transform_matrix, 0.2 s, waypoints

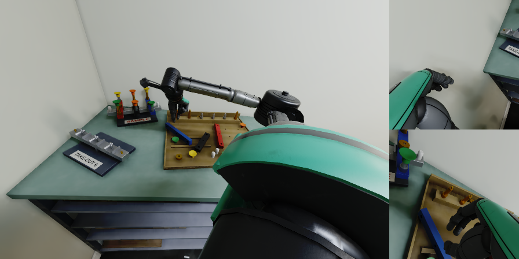R 457 -468 984, 0 1 -100, 40 -92 -1, 16, tips 15 31 124, 24 62 125, 6 62 125, -10 40 66, -21 39 59. L 391 129 1192, 0 0 -100, -100 0 0, 96, tips 15 12 123, 21 -106 124, 4 -106 125, -13 -107 122, -28 -104 102. Base. Head -55 31. Camera 111 -74 1303, 41 -70 -58, -81 -57 11
right matrix: 0.916 0.402 -0.005 0.457 0.402 -0.916 0.007 -0.468 -0.001 -0.008 -1.000 0.984; gripper: 0.016; thumb: 0.015 0.031 0.124; index: 0.024 0.062 0.125; middle: 0.006 0.062 0.125; ring: -0.010 0.040 0.066; little: -0.021 0.039 0.059
left matrix: 0.001 -1.000 0.003 0.391 -1.000 -0.001 0.003 0.129 -0.003 -0.003 -1.000 1.192; gripper: 0.096; thumb: 0.015 0.012 0.123; index: 0.021 -0.106 0.124; middle: 0.004 -0.106 0.125; ring: -0.013 -0.107 0.122; little: -0.028 -0.104 0.102
base: 0.000 0.000 0.000
head: -0.961 0.550

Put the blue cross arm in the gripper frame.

right matrix: 0.916 0.401 -0.001 0.457 0.401 -0.916 0.002 -0.468 0.000 -0.003 -1.000 0.984; thumb: 0.015 0.031 0.125; index: 0.023 0.062 0.125; little: -0.021 0.039 0.060
